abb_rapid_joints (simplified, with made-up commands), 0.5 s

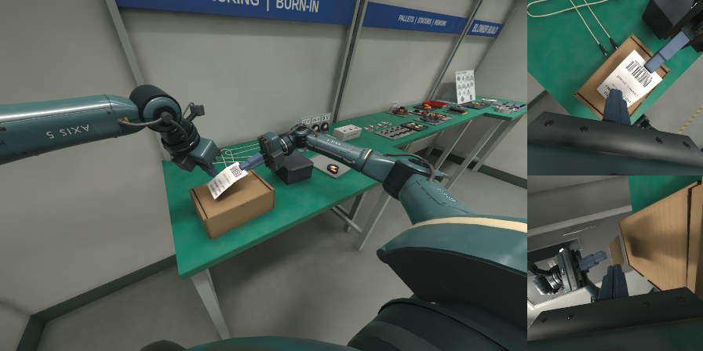R joints 66 56 -64 79 -31 74 9, 509 -194 155, -3 97 -26, 0 -26 -97, 0. L joints 107 8 -97 81 -82 63 20, 512 -104 167, 27 -37 -89, -81 -58 -1, 0. Torso joints 307. Base. Head -28 36. Camera 107 -41 431, 72 -39 -58, -47 -88 0
T_ROB_R: MoveAbsJ [66.4,55.9,-63.6,78.8,-30.8,74.1,8.8], v10, fine, tool0;
T_ROB_R: g_MoveTo 0.4;
T_ROB_L: MoveAbsJ [107.4,7.9,-96.5,81.2,-81.7,63.2,20.1], v10, fine, tool0;
T_ROB_L: g_MoveTo 0.0;
Set_torso [307.1];
Set_base [0.0,0.0,0.0];
Set_head [-28.3,35.5];

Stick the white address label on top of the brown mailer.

T_ROB_R: MoveAbsJ [65.2,50.7,-64.4,67.5,-31.6,82.1,2.0], v100, fine, tool0;
T_ROB_R: g_MoveTo 2.7;
T_ROB_L: MoveAbsJ [105.1,5.6,-101.7,81.8,-86.1,58.0,27.5], v100, fine, tool0;
Set_torso [305.9];
Set_head [-28.2,35.5];
